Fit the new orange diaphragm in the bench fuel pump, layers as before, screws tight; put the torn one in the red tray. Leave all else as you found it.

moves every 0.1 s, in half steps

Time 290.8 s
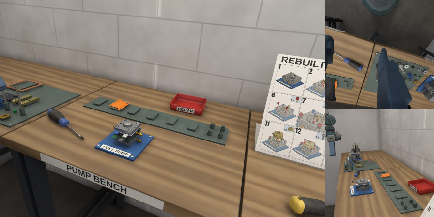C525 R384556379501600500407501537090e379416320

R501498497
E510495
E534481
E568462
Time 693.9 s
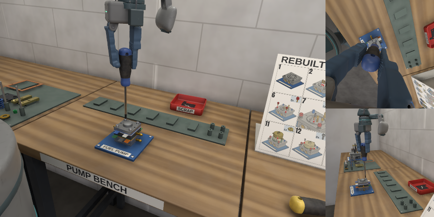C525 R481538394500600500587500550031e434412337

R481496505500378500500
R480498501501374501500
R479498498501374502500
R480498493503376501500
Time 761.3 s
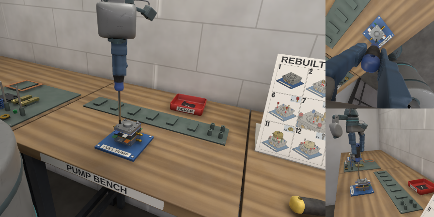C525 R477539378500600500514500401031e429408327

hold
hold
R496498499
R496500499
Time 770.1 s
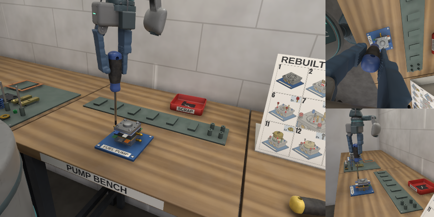C525 R477540384499600499588501548031e431410332

R511506488501618498500
R510506487501616498500
R505506485500616498500
R502506484500610496500
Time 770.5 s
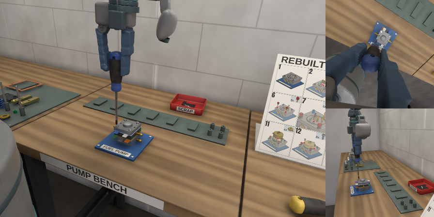C525 R478540382498600500595502469031e432410331

R499506488499572496500
R500506494498530496500
R501506497
hold
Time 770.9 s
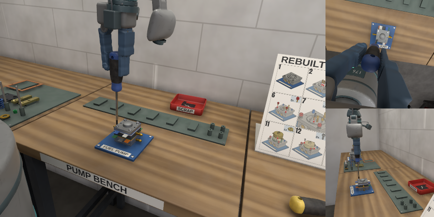C525 R478540381498600500586502449031e431410330

R501504497
R501496497
R501490497500494496500
R499488503501454497500
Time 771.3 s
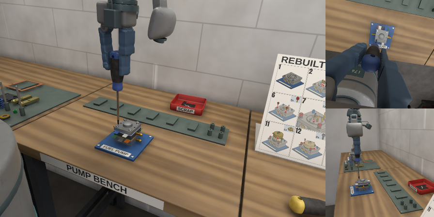C525 R479539381500600500588500452031e431409329

R498492508502410499500
R497496512502388499500
R495498513502384498500
R490496512502384498500
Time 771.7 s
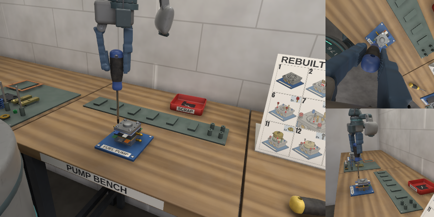C525 R478539384500600500598500518031e431409330

R488496510502384498500
R486496507502384501500
R485498504500382500500
R483498502500382500500
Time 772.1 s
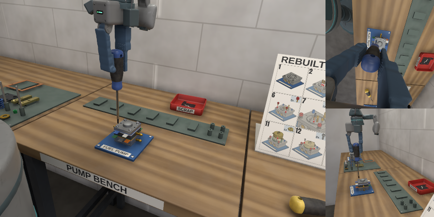C525 R476538386500600500543500590031e430409331

R481498500502382499500
R482498496502382499500
R483498492502382500500
R485496489500384500500
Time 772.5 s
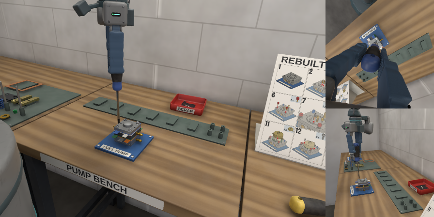C525 R472539385500600501462499592031e428409330

R487496488500384500500
R490498485501382498500
R493498484501382498500
R497498482500382500500
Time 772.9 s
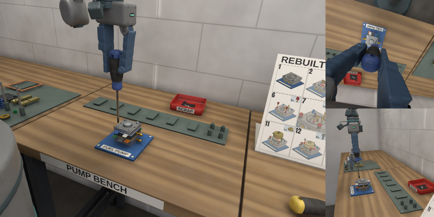C525 R471538382500600501406499534031e427408328

R499498483499382498500
R500498484500382498500
R504496484500384498500
R507496487500384498500
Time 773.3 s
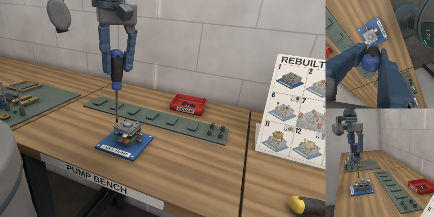C525 R471538380500600500407500462031e426408326

R511498489501382498500
R511498491501382498500
R513498493501382499500
R512498497501382497500
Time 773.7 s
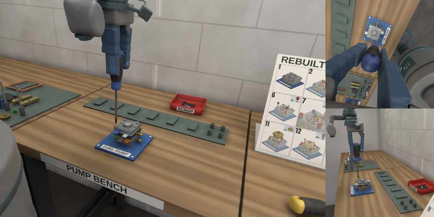C525 R474539378500600500476500403031e427408326

R513498502499382498500
R513496504500382498500
R510496505502390498500
R505498504502430499500
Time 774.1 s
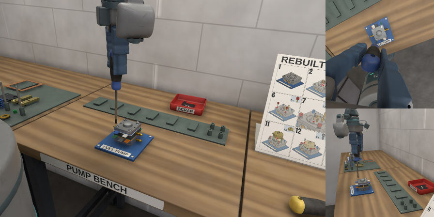C525 R477538379500600500552500414031e429408327

R500498500501472498500
hold
hold
R498498499500500500500
R498498499
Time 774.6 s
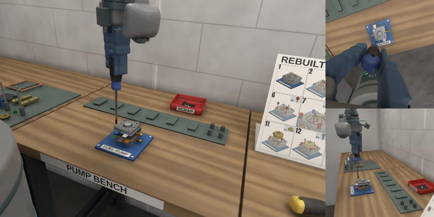C525 R477539379501600500556500417031e429409327

hold
R498498499
R500500500
R502506501
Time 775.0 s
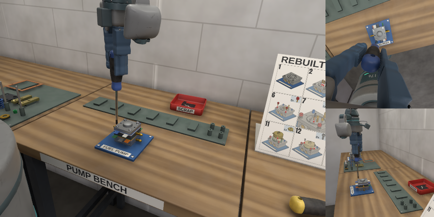C525 R477539379500600500556500417031e429409328

R498512499500506500500
R495508494499548502500
R488502489501596503500
R483502489499622502500
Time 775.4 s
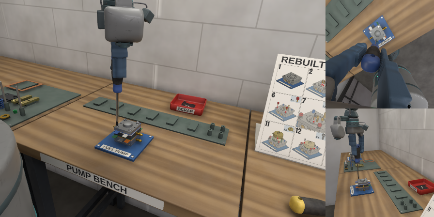C525 R476540378500600500516500401031e430409328

R481502493499626502500
R480502497500626502500
R482500501500628502500
R483500505501628502500
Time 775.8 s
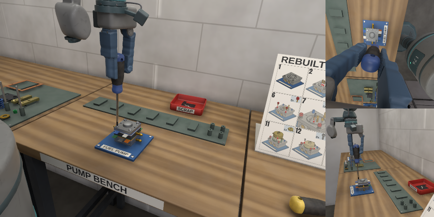C525 R473540378500600500433500426031e428408327

R484500509500622503500
R488500508501594501500
R503498495502458501500
R508498490502424501500
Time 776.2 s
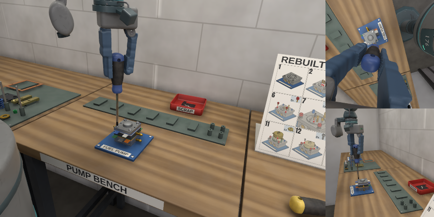C525 R472540379500600499418500443031e427408328

hold
hold
hold
R494500500500518497500
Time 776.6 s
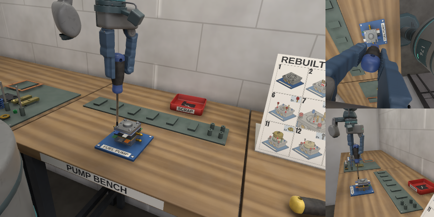C525 R473540378500600500423500436031e428408327

R492502501500538497500
R492504501500548497500
R492504502501550498500
R495504502500552500500
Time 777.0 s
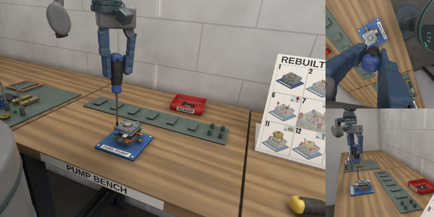C525 R471540379501600500407501464031e427408327

R495504502500550500500
R495504502500540500500
R496504501500528500500
R498504500500522500500
